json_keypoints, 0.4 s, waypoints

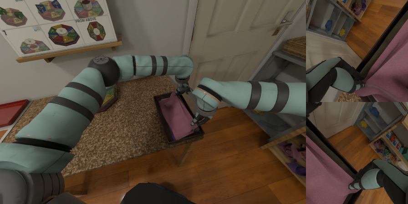R 463 -36 854, -24 37 -90, 48 -76 -44, 0, tips 13 32 106, 18 42 105, 5 43 107. L 627 72 854, -4 49 -87, -58 70 42, 0, tips 12 -32 104, 18 -40 105, 4 -41 106. Base. Head 20 36. Camera 200 30 1269, 60 28 -75, 33 -94 -8
{"right": {"points": [492.0, -80.0, 962.2, 458.5, -28.3, 858.7, 468.1, -43.4, 850.0], "thumb": [13.0, 32.1, 106.3], "index": [17.9, 41.8, 105.4], "middle": [5.0, 43.4, 107.5]}, "left": {"points": [631.2, 13.1, 958.3, 620.9, 79.0, 858.0, 632.5, 65.0, 849.6], "thumb": [11.6, -31.9, 104.2], "index": [18.2, -40.2, 104.9], "middle": [3.7, -40.7, 106.3]}, "base": [0.0, 0.0, 0.000], "head": [0.351, 0.621]}

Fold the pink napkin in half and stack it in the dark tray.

{"right": {"points": [491.8, -80.2, 962.2, 454.1, -21.7, 862.7, 472.3, -50.2, 846.1], "thumb": [13.0, 23.3, 104.2], "index": [18.0, 56.6, 105.7], "middle": [3.5, 56.9, 106.1]}, "left": {"points": [632.0, 13.7, 958.6, 615.9, 85.6, 862.0, 637.7, 59.2, 846.1], "thumb": [12.7, -23.2, 104.6], "index": [18.1, -56.6, 106.2], "middle": [3.6, -56.1, 105.6]}, "base": [0.1, -0.2, 0.000]}
